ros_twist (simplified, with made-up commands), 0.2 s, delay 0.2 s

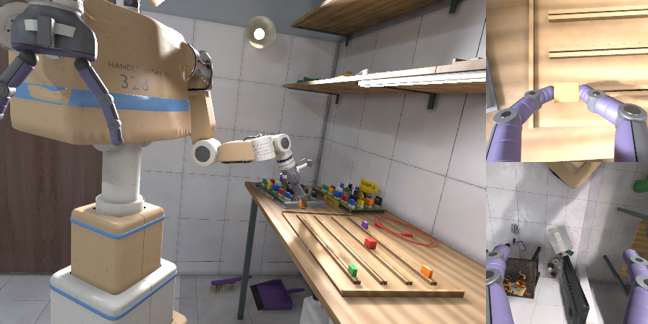R 241 -343 1139, 0 0 -100, 76 64 0, 126, tips 0 -74 146, 0 74 147. L 416 454 877, 43 29 -85, 55 -83 0, 21, tips 0 19 145, 0 -19 146. Base. Camera 626 -602 1204, -40 90 -19, 90 42 11

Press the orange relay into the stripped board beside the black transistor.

right_twist: {linear: {x: -0.001, y: 0.003, z: 0.001}, angular: {x: 0.00, y: 0.00, z: 0.00}}
right_gripper: {position: 0.126}
right_thumb: {thumb_x: 0.000, thumb_y: 0.000, thumb_z: 0.000}
right_index: {index_x: 0.000, index_y: 0.000, index_z: 0.000}
left_twist: {linear: {x: -0.059, y: 0.187, z: 0.034}, angular: {x: 0.02, y: 0.00, z: 0.24}}
left_gripper: {position: 0.006}
left_thumb: {thumb_x: 0.000, thumb_y: 0.000, thumb_z: 0.000}
left_index: {index_x: 0.000, index_y: 0.000, index_z: 0.000}
cmd_vel: {linear: {x: 0.000, y: 0.000}, angular: {z: 0.00}}
